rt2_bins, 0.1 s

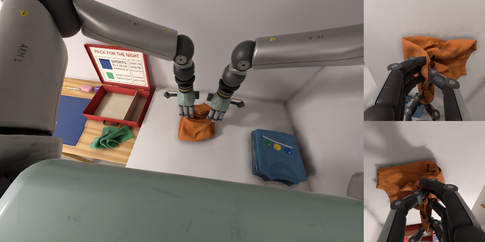R 470 -100 126, -10 10 -99, -99 4 11, 0, tips 0 -1 142, 23 -1 142, 0 16 148, -23 -1 143. L 474 21 131, -11 -11 -99, 99 -5 -11, 0, tips 0 4 143, 23 -6 145, 0 -13 149, -23 -5 145. Base. Camera 122 8 649, 50 6 -86, 12 -99 0

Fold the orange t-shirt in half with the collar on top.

0 136 128 123 128 133 127 255 128 128 128 128 128 128 128 128 128 128 128 128 137 128 123 128 133 126 255 128 128 128 128 128 128 128 128 128 128 128 128 128 128 128
